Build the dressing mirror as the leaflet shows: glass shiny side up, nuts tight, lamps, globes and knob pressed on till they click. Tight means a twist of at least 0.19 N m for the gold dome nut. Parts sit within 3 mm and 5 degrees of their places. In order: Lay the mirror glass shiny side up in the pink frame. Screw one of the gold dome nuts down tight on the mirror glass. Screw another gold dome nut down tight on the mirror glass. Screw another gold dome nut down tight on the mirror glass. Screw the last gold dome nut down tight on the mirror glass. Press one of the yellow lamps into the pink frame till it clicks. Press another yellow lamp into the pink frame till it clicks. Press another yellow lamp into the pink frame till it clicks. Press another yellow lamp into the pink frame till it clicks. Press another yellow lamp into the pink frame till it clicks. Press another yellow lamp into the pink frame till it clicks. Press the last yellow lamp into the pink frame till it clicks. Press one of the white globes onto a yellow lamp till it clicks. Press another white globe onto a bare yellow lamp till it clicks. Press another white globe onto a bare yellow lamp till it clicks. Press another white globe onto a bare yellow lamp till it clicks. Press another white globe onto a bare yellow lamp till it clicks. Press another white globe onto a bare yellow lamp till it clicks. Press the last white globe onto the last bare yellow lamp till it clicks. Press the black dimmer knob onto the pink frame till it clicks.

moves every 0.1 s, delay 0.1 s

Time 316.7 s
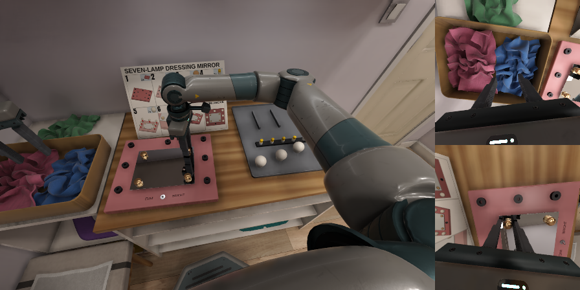C549 R470629356500600500499500400033e555564361 L357605331500600500590500543060e339556249 E481549

R501499499500433500500
R501499499500433500500
R501499499500433500500
R501499500500433500500
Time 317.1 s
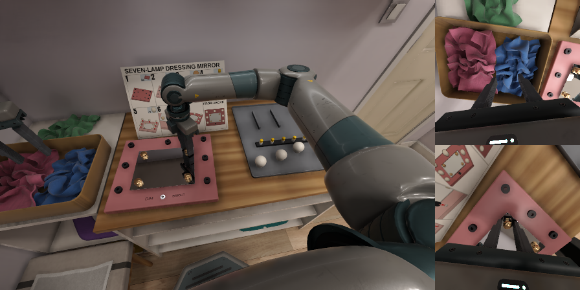C549 R470629356500600500572500431033e555562361 L357605331500600500590500543060e339556249 E481549

R501499500500433500500
R501499500500433500500
R501499499500433500500
R501499499500433500500
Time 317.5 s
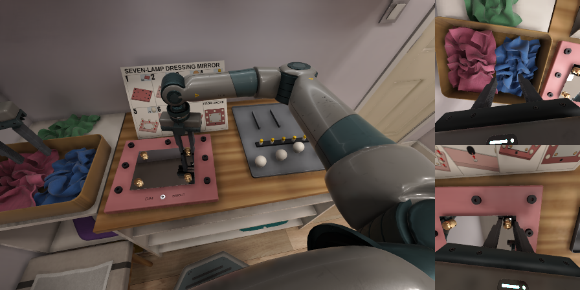C549 R470629356500600500600500505033e555560361 L357605331500600500590500543060e339556249 E481549

R501499499500433500500
R501499499500433500500e500492501
R501500499500433500500
R502499500500437500500
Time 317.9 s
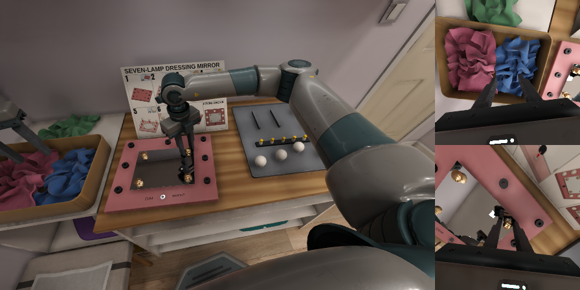C549 R470629356500600500564500576033e555558361 L357604331500600500590500543060e339556249 E481549

R501499500500456500500
hold
R501499499
R501499499500499500467
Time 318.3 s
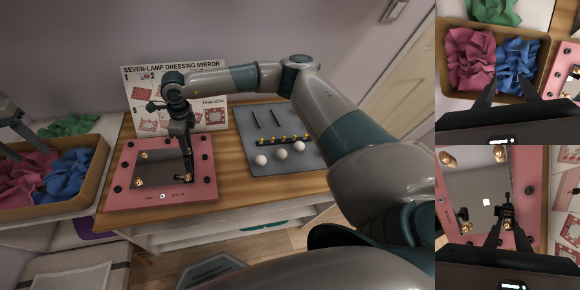C549 R470628356500600500512500599033e555556361 L357603331500600500590500543060e339555249 E481549

hold
hold
hold
R501499500500504500500
